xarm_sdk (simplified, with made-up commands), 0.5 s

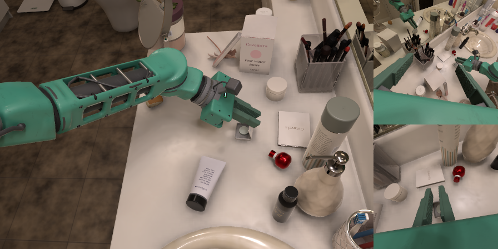R 462 55 59, 80 -11 -58, -14 -99 0, 15. L 487 332 328, 47 -67 -57, -84 -54 -5, 104. Base. Camera 385 -345 642, -13 55 -82, 99 6 -11
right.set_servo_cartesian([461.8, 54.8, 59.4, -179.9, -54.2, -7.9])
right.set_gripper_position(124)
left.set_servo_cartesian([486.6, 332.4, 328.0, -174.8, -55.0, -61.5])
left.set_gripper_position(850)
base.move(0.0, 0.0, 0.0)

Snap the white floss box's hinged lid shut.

right.set_servo_cartesian([448.8, 56.3, 50.2, -179.9, -54.2, -7.9])
right.set_gripper_position(98)
left.set_servo_cartesian([486.5, 332.4, 328.0, -174.8, -55.0, -61.5])
